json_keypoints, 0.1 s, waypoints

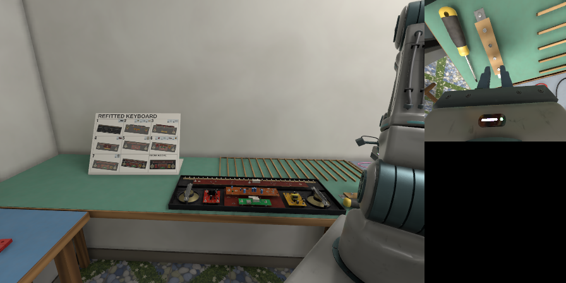R 146 -456 74, 0 0 -100, 53 -85 0, 21. Base. Camera 45 465 445, 71 -63 -30, -66 -75 1
{"arm": {"points": [145.8, -456.2, 194.1, 135.2, -438.7, 74.0, 157.2, -473.8, 74.1]}, "base": [0.0, 0.0, 0.000]}

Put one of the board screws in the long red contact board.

{"arm": {"points": [132.0, -475.5, 168.6, 121.6, -459.1, 48.4, 143.2, -494.3, 48.8]}, "base": [0.0, 0.0, 0.001]}
